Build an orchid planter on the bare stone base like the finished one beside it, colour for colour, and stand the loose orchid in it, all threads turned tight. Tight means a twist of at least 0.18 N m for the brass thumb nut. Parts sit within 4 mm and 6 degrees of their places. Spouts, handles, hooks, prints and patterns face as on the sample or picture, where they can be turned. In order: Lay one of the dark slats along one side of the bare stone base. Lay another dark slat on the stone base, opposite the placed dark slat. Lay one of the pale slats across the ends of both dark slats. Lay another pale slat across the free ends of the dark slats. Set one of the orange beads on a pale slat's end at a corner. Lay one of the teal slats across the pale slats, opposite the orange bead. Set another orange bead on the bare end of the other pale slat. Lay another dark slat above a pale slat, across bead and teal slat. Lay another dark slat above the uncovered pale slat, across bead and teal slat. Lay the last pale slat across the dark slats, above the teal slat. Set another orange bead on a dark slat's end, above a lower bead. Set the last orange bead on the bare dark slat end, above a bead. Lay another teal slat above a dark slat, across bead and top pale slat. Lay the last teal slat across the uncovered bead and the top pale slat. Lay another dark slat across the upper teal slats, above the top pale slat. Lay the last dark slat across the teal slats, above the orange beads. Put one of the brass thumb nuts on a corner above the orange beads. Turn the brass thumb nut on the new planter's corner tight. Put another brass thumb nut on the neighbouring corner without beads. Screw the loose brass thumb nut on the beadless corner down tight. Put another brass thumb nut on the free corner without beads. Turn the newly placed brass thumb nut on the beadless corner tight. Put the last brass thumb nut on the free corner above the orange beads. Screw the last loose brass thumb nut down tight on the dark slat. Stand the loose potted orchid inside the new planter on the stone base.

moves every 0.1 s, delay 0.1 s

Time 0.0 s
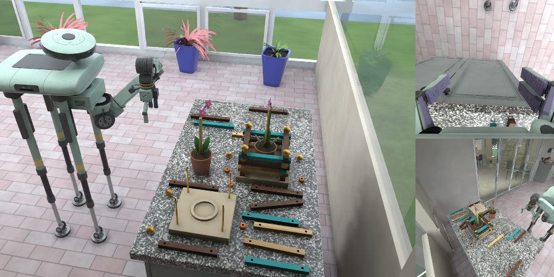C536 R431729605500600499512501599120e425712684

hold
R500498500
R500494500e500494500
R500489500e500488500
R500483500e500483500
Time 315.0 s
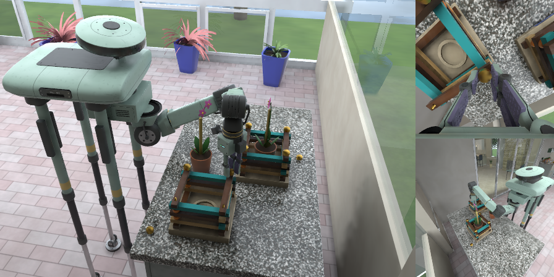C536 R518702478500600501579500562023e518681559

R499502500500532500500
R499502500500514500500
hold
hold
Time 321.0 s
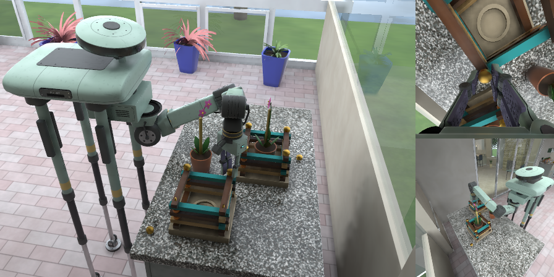C536 R518702478500600500435501576024e517680560

R500500500500555501500e500500500
R499500500500556500500e501502499
R499500500500556500500e500500499
R499500500501555500500e498496501
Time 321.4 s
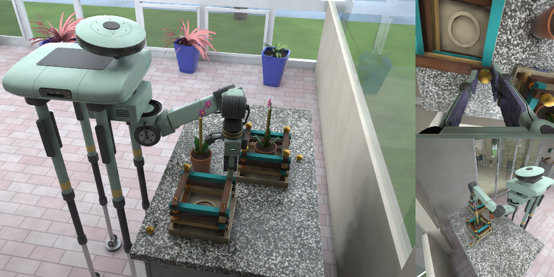C536 R517702478500600500512500599024e517681560

R500500500501555500500e499498500
R500500500500556500500
R500500500500556500500e504509496
R499500500500552500500e502505498
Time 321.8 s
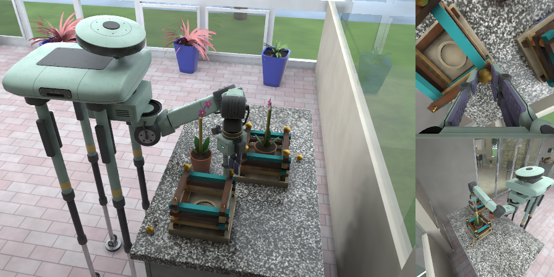C536 R517702478500600500581500559024e518681559

R499500500500532500500
R500500500500512500500
hold
hold
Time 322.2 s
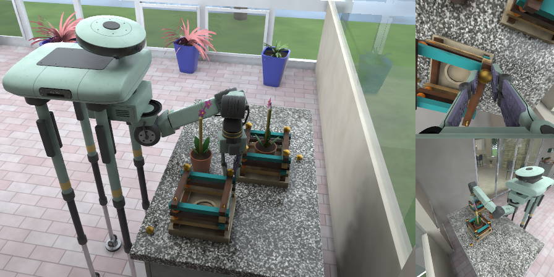C536 R517702478500600500599500513024e518683558

R499500500500495500507
R499500500500487500500
R500500500500471500500e495489505
R501500500500454500500
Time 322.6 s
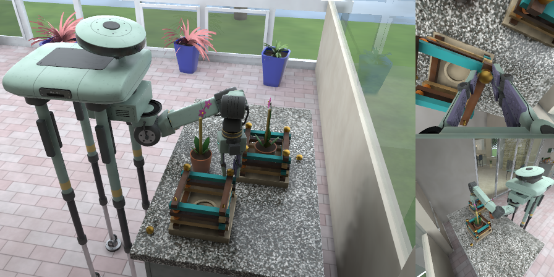C536 R517702478500600500598500518028e518682559

R501500500500446500500
R500500500500446500500
R500500500500445500500e488479507
R500500500500446500500e492487505
